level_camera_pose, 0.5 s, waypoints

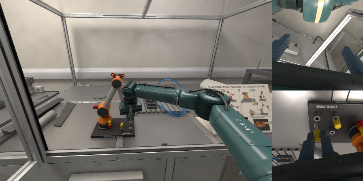R -33 350 542, -4 93 36, -96 7 -28, 15. L -241 45 -68, -11 99 -3, -95 -11 -31, 110. Base. Head -24 19. Camera 463, 0 32 95, 100 0 0
R492588386496593536404507472015 L440511233489599497405489469110 B500500500 E500500

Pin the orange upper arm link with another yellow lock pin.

R489579379501577564412530464000
